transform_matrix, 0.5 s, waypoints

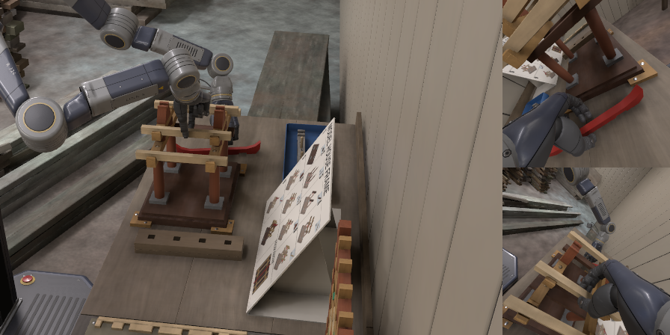R 523 -69 232, 1 1 -100, 1 100 1, 9, tips 15 34 124, 24 58 125, 7 58 125, -10 43 56, -22 42 51. L 558 217 19, 0 -1 -100, -25 97 -1, 29, tips 14 -25 124, 23 -69 125, 6 -69 125, -10 -40 66, -21 -39 60. Base. Camera 810 -1498 1026, -8 85 -52, 99 11 3
right matrix: -1.000 0.009 0.008 0.523 0.009 1.000 0.006 -0.069 -0.008 0.006 -1.000 0.232; gripper: 0.009; thumb: 0.015 0.034 0.124; index: 0.024 0.058 0.125; middle: 0.007 0.058 0.125; ring: -0.010 0.043 0.056; little: -0.022 0.042 0.051
left matrix: -0.969 -0.247 0.003 0.558 -0.247 0.969 -0.006 0.217 -0.001 -0.007 -1.000 0.019; gripper: 0.029; thumb: 0.014 -0.025 0.124; index: 0.023 -0.069 0.125; middle: 0.006 -0.069 0.125; ring: -0.010 -0.040 0.066; little: -0.021 -0.039 0.060
base: 0.000 0.000 0.000

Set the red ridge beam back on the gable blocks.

right matrix: -1.000 0.008 0.008 0.523 0.008 1.000 0.006 -0.069 -0.008 0.006 -1.000 0.232; gripper: 0.018; thumb: 0.015 0.029 0.124; index: 0.024 0.063 0.125; middle: 0.006 0.063 0.125; ring: -0.011 0.042 0.056
left gripper: 0.006; thumb: 0.016 -0.041 0.122; index: 0.023 -0.057 0.124; middle: 0.006 -0.058 0.124; ring: -0.010 -0.040 0.064; little: -0.021 -0.039 0.058
